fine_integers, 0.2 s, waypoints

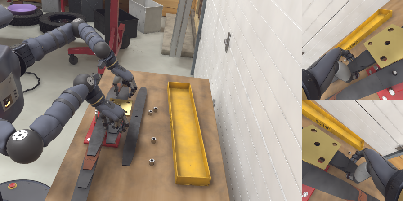R 556 -47 157, 1 4 -100, 100 2 1, 43, tips 15 17 124, 23 75 125, 7 74 126, -10 43 56, -22 42 51. L 549 212 157, 1 -4 -100, -100 -2 -1, 43, tips 16 -17 124, 24 -76 125, 7 -75 125, -10 -43 56, -22 -41 51. Base. Camera 731 -984 892, -4 85 -53, 99 10 8
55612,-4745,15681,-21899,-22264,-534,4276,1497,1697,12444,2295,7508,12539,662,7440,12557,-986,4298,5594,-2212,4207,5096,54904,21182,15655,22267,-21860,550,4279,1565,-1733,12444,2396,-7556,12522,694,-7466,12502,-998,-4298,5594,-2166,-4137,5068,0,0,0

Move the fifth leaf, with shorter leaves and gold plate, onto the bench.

59268,-6459,16160,-21900,-22301,-620,2825,1920,6475,10451,2079,4958,11814,569,5106,11686,-1008,4240,5575,-2180,4213,5096,58562,19464,16132,22267,-21921,650,2821,1994,-6475,10472,2098,-5011,11812,579,-5151,11598,-1029,-4239,5620,-2126,-4139,5066,1,-4,1
